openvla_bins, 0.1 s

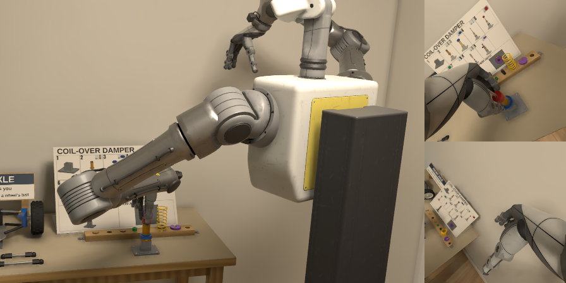R 93 -245 1868, -6 98 21, -65 -20 74, 104, tips 9 -10 133, 25 112 135, 7 113 135, -11 113 131. L -207 238 1774, -5 98 20, 32 21 -92, 32, tips 15 -27 134, 26 -75 136, 7 -75 135, -11 -43 71. Base. Camera 734, 6 -98 -21

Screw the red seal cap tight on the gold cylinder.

128 128 128 128 128 128 255 128 128 128 128 128 128 128 128 128 128 128 128 128 128 128 131 88 119 78 128 128 128 128 128 128 128 128 128 128 128 128 128 128 128
